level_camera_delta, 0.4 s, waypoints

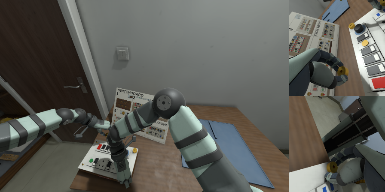R -79 569 146, 0 100 0, 37 0 -93, 27, tips 13 20 105, 20 58 105, 5 59 106, -9 34 55. L -225 528 336, 0 100 0, -96 0 -27, 17, tips 12 -24 104, 20 -54 105, 6 -53 105, -9 -36 47. Base. Camera 1413, 0 59 81, 100 0 0

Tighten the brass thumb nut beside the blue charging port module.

R500500500500477500478t500505500i500497500m500493499r500500500 L500500500500500500485t502485496i499509497m500506498r500500500 B500500500
